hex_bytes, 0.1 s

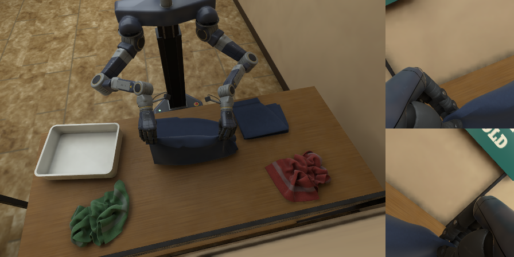R -189 836 428, 3 89 -45, 19 -45 -87, 0, tips 16 35 125, 22 50 126, 3 49 126, -12 47 122, -28 49 109. L 130 919 481, -20 84 -50, -24 45 86, 0, tips 16 -33 123, 21 -48 125, 4 -47 125, -12 -47 121, -27 -49 110. Base. Camera 1079, -1 86 50, 100 1 0

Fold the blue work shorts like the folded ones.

8037C67EA800800800FFF80080080080080080080080080080080080080080080080A8257D37FB80780CFFF800800800800800800800800800800800800800800800800800800
